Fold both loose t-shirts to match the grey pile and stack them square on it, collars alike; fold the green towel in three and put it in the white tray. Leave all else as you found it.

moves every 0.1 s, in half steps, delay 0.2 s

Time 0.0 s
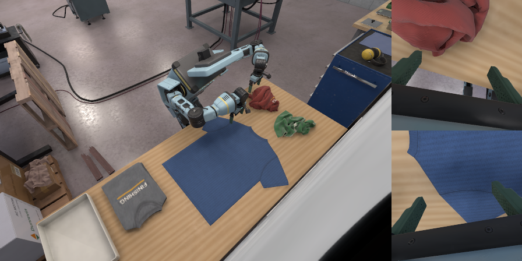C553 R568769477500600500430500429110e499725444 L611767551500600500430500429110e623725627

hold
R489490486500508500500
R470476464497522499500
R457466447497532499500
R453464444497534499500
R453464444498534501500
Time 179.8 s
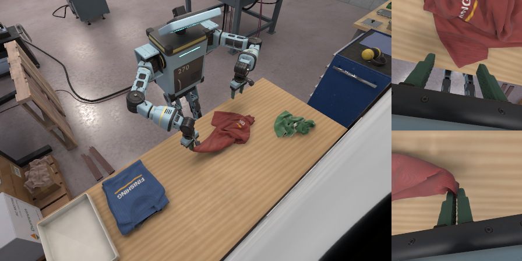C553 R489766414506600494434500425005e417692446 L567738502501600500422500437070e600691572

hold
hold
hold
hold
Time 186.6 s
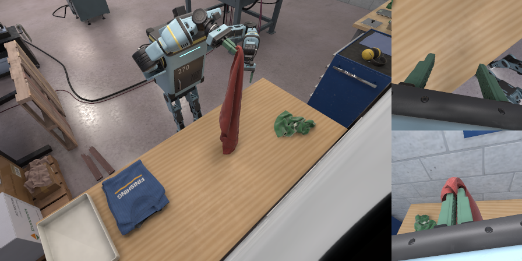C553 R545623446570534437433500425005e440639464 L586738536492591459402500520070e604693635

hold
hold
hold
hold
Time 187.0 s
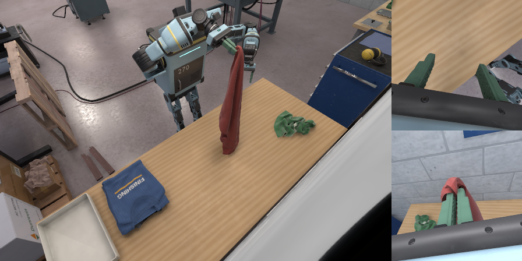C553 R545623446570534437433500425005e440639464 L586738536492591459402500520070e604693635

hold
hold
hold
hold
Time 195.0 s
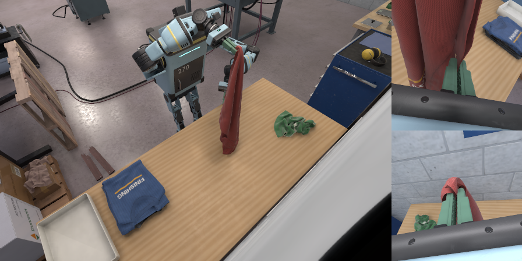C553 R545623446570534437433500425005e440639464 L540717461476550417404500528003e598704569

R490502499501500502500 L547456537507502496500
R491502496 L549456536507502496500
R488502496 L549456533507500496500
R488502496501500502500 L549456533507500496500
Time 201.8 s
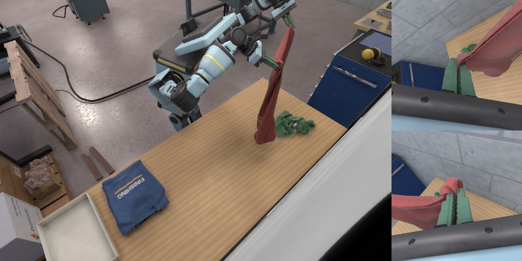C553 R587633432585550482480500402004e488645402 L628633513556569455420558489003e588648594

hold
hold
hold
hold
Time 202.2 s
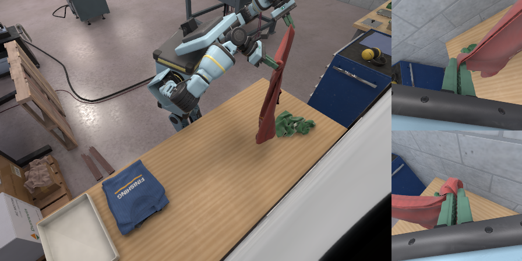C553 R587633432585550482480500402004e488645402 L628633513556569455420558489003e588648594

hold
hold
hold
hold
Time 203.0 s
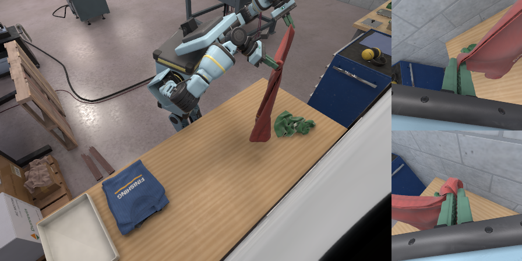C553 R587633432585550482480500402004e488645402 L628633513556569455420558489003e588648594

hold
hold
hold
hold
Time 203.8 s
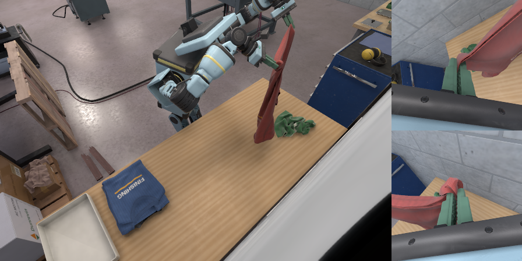C553 R587633432585550482480500402004e488645402 L628633513556569455420558489003e588648594

hold
hold
hold
hold
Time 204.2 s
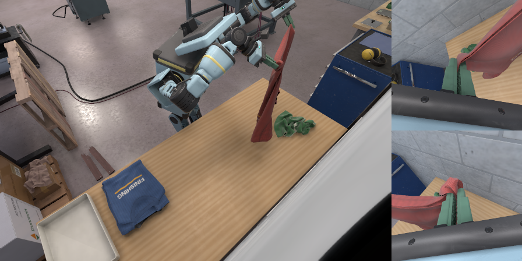C553 R587633432585550482480500402004e488645402 L628633513556569455420558489003e588648594

hold
hold
hold
hold
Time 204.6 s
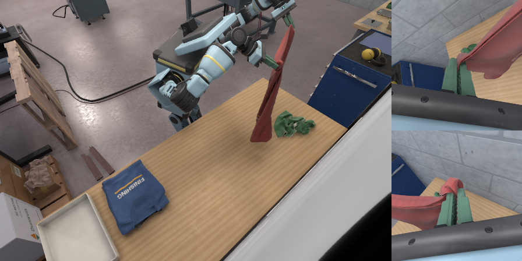C553 R587633432585550482480500402004e488645402 L628633513556569455420558489003e588648594

hold
hold
hold
hold
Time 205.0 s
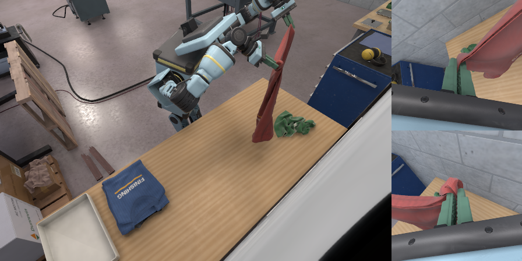C553 R587633432585550482480500402004e488645402 L628633513556569455420558489003e588648594

hold
hold
hold
hold
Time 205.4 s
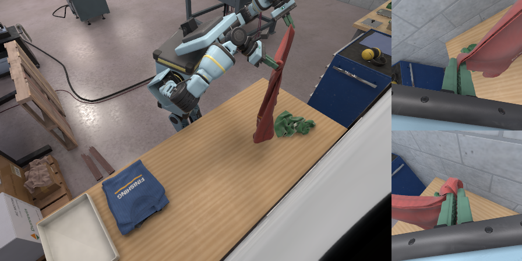C553 R587633432585550482480500402004e488645402 L628633513556569455420558489003e588648594

hold
hold
hold
hold
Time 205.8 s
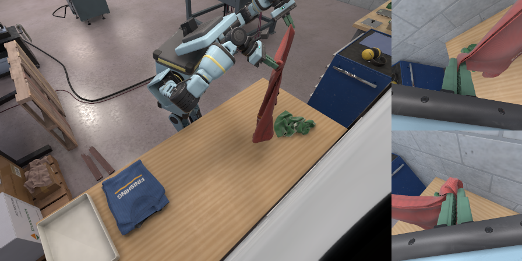C553 R587633432585550482480500402004e488645402 L628633513556569455420558489003e588648594

B499499501
B494496509
B486489523
B477480538
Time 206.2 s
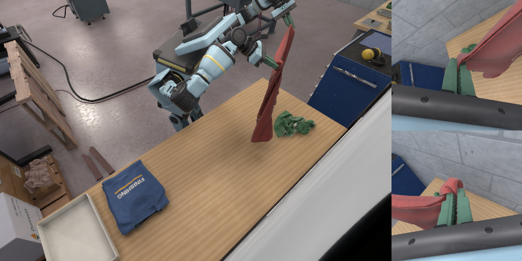C553 R587633432585550482480500402004e488645402 L628633513556569455419558489003e588648594

B470473550
B464468559
B462465565
B462465565
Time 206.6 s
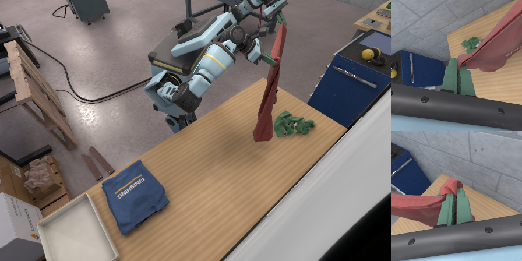C553 R585633440586550491490500401004e489645400 L618633525561569461421558481003e569648601

B464467562
B467470556
B473476546
B481484531
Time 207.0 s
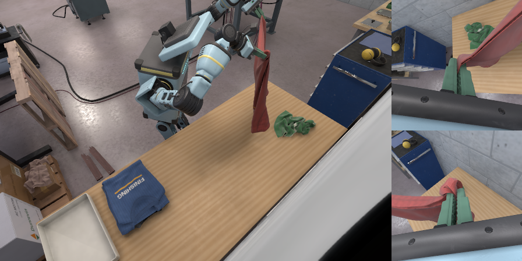C553 R578633453586550508509500400004e492645396 L594633542567569473426558466003e532648609

B490492516
hold
hold
hold
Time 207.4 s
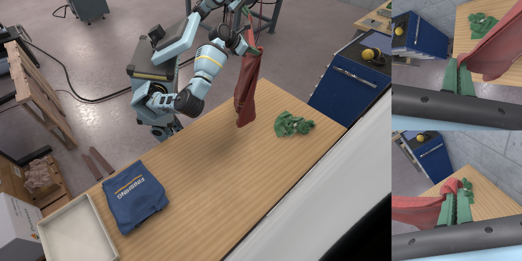C553 R572632459585550516519500402004e494645394 L579633549570569480430559459003e512648610

hold
hold
hold
hold
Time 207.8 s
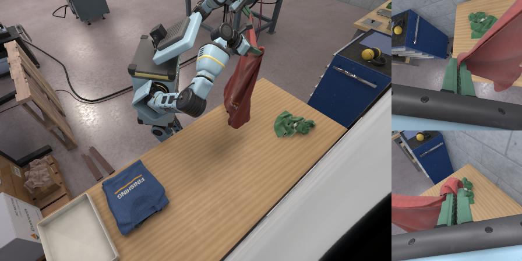C553 R574633460585550516519500402004e494645394 L581633550569569480430558459003e513648610

hold
hold
hold
R515500493503506498500 L497500492499496503500
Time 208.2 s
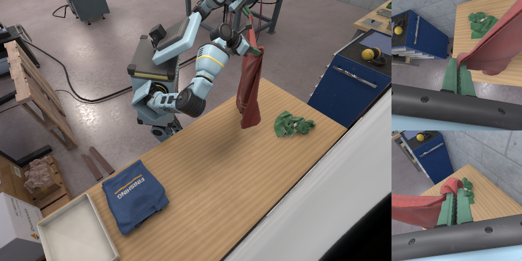C553 R574633460585550516519500402004e494645394 L581633550569569480430558459003e512648610

R532504487506510498500 L496504486497492507500
R541506483508512497500 L497506481496492509500
R541504483508514497500 L497504481496492509500
R540504484508514497500 L495502482496490509500
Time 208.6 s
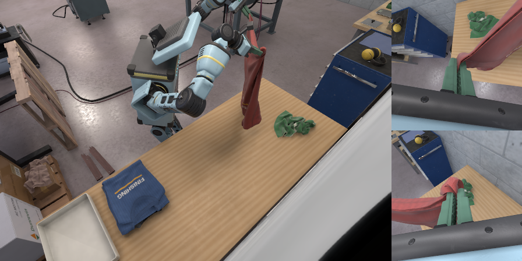C553 R577633459586549514515502401004e495646395 L580634549568571481430556456003e513647608

R537502484508514497500 L493502481497490507500
R539502483508514497500 L494502483497492507500
R537504484508514497500 L495502482496492509500
R538506485508514497500 L495504482496492509500
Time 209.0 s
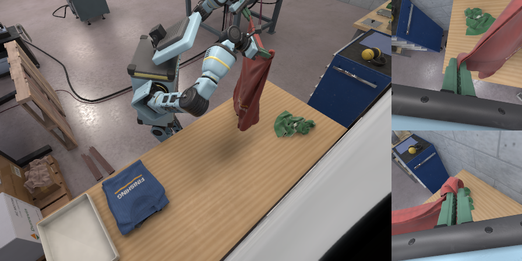C553 R586634455588547508505507400004e498646397 L579634545565575484429551450003e514645604

R539504483507514496500 L495504482496490509500
R539502483508514497500 L495502482496490509500
R537502484508514497500 L495502482496492509500
R537504484508514497500 L495504482497492507500
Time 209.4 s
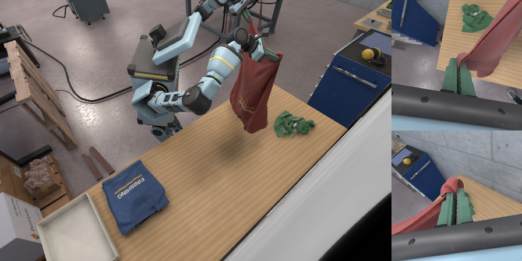C553 R594635451589545501495513401004e501647400 L578635541560578486430545445003e515643599

R538504485507514496500 L495504482495490508500
R539504487507514496500 L493504478495490508500
R539504490510516496500 L494504475494490506500
R538504493511518495500 L494502475494488506500
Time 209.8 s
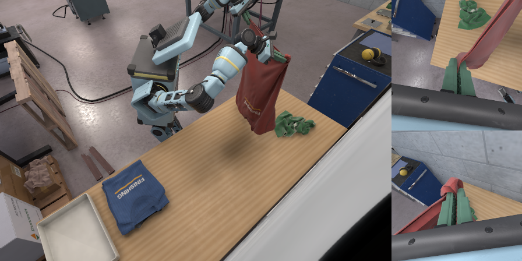C553 R602636448590544495485518403004e504648404 L577636537556582488431539439003e516642594

R538502493510518494500 L493504474494488506500
R538504493510518494500 L493504474494488506500e496486479
R538504493510516494500 L493504474494488506500e493484481
R538504493510516494500 L491502475494488506500e493484481
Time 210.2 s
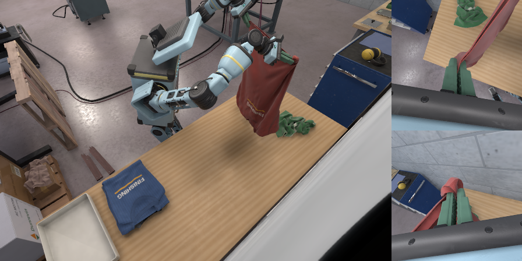C553 R610637445590542487475526407004e508648409 L576637531553584490434533432003e517640589

R539504490511518495500 L493504474494488506500e496488479
R540506492511518495500 L494504475496488505500e498492478
R538502493510518494500 L494502475495490503500e501494478
R535502492510518494500 L493502474493490504500e501494478
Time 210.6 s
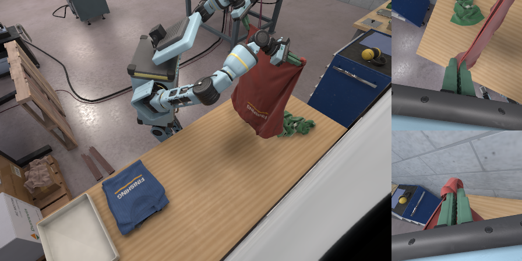C553 R619638444589540479464534413004e512650417 L574638526550586491439527425003e516637584

R538508493510516496500 L493508474493488507500
R540504492508516495500 L493504474494488506500
R535500492510516494500 L492500477496490505500
R520504494507512496500 L496502486498494504500
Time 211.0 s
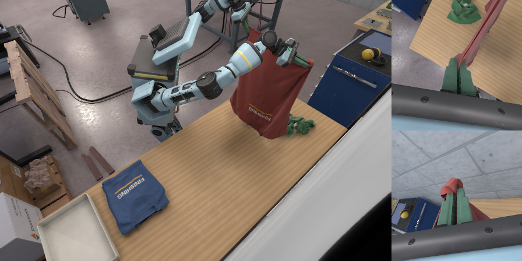C553 R627639442588539471455542421004e516651428 L573639520547588492445522419003e516636579

R506500498
hold
hold
hold
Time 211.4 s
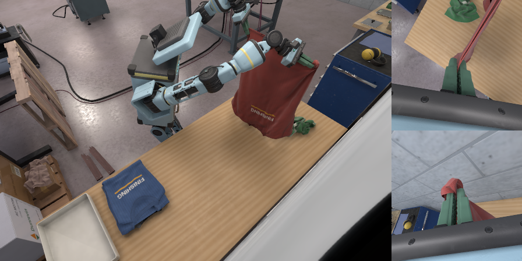C553 R632639441586538466451547427004e518652438 L572639517545589492448519416003e516636576

hold
hold
hold
hold
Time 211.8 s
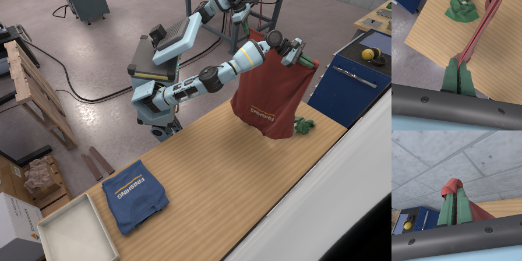C553 R632639441586537466451547427004e518652438 L572639517545589492448519417003e516636576

hold
hold
hold
hold
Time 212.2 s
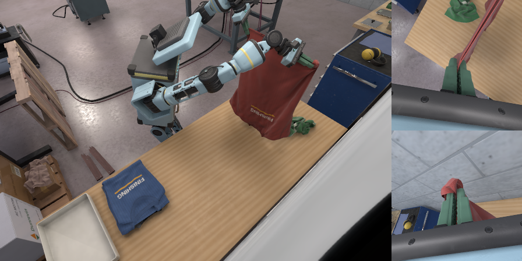C553 R632639441586538466451547427004e518652438 L572639517545589492448519417003e516636576

hold
hold
hold
hold
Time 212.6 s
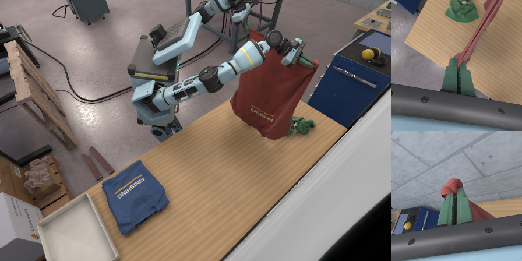C553 R632639441586538466451547427004e518652438 L572639517545589492448519417003e516636576

hold
hold
hold
hold
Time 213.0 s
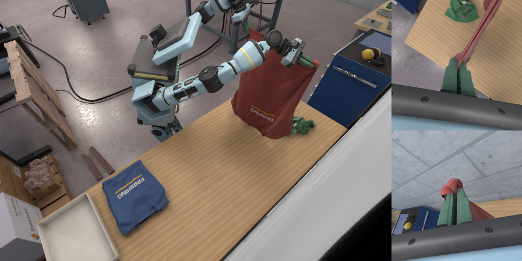C553 R632639441586538466451547427004e518652438 L572639517545589492448519417003e516636576

hold
hold
hold
hold
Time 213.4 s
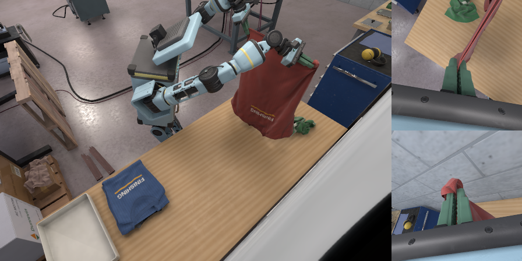C553 R632639441586538466451547427004e518652438 L572639517545589492448519417003e516636576

hold
hold
hold
R490518492 L490518492500498500500
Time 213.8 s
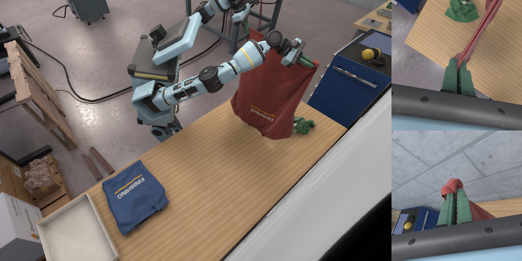C553 R632639441586538466451547427004e518652438 L572639517545589492448519417003e516636576

R481538486499500503500 L480536484
R478550476500500504500 L477546479503498501500
R478548476500500504500 L477544479
R474544478502500503500 L477540482502500503500e500500504
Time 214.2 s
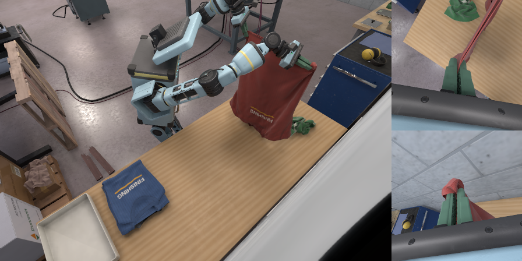C553 R630643440586538466451546426004e518653430 L570643515545589493449519416003e517637578

R473540479502500503500 L474536481502500503500e492490503
R473534477502502503500 L472532478e493490500
R472536475500502504500 L471534476501500502500
R475538476500500504500 L473534477502500503500
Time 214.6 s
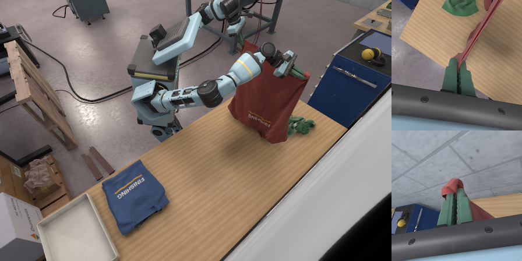C553 R624652436585540467450546426004e515655417 L565652511544590495449521416003e517638579

R475538476502500503500 L474534478
R472538475502502503500 L472536478501500502500
R470536474502502503500 L468536475504498502500
R468538473502500503500 L467536474
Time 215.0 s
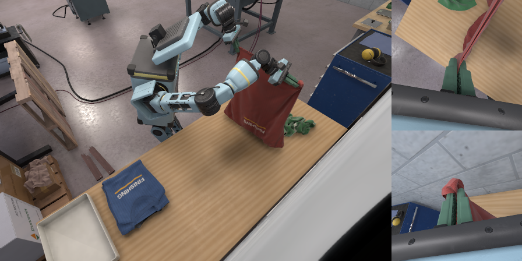C553 R619660431584543467449545427004e512658407 L559660506543590496449521417003e518639578

R467540471503500505500 L468536473
R468540473 L470536474502500503500
R470538474500500504500 L468536475
R468538473500500504500 L468536475504500502500e502500480
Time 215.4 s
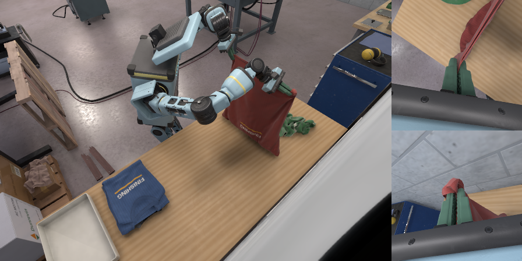C553 R612668425583545467447545428004e507662398 L552668501542591498449522417003e519640575

R468538473502502503500 L468536475e501498478
R468538473502502503500 L467536474501500502500e502502477
R468538473500500504500 L470536474501500502500
R470536474500500504500 L470536474504500502500
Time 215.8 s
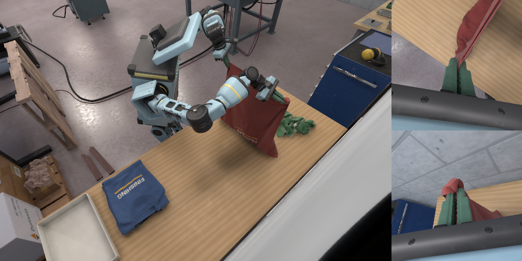C553 R605676420582548468446544428004e502666389 L545676495541591501449524417003e520640571

R471542473 L470540474
R470538472502502503500 L467538474501500502500
R468538473 L467536474501500502500
R468538475502500503500 L468536475504498502500
